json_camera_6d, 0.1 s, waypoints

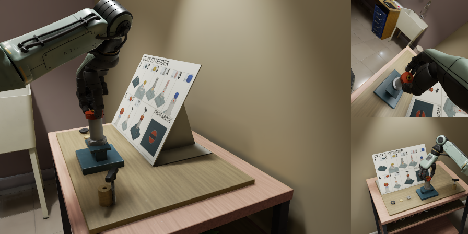R -223 -21 789, 1 96 29, -59 -22 78, 39, tips 20 26 149, 31 83 150, 8 85 150, -13 48 77. Camera 376, -1 -96 -29
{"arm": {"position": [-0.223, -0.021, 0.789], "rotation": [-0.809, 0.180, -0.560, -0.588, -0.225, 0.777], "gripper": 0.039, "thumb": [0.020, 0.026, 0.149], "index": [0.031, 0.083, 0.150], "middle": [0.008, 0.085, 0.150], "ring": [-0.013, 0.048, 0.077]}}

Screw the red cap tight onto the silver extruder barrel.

{"arm": {"position": [-0.223, -0.022, 0.790], "rotation": [-1.000, 0.012, 0.016, 0.012, -0.289, 0.957], "gripper": 0.024, "thumb": [0.020, 0.037, 0.146], "index": [0.030, 0.077, 0.149], "middle": [0.007, 0.079, 0.149], "ring": [-0.013, 0.048, 0.073]}}
